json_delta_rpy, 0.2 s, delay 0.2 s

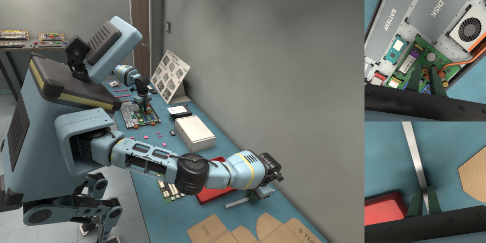R 538 -647 16, 0 0 -100, -33 -94 0, 12. L 488 167 36, 0 0 -100, 99 15 0, 20. Base. Camera -27 -762 713, 56 59 -58, 76 -64 9

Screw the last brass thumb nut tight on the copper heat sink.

{"right": {"grip": 0.00}, "left": {"position": {"x": -0.4, "y": -0.2, "z": 0.1}, "rotation": {"roll": 0.0, "pitch": 0.0, "yaw": -24.5}, "grip": 0.08}}
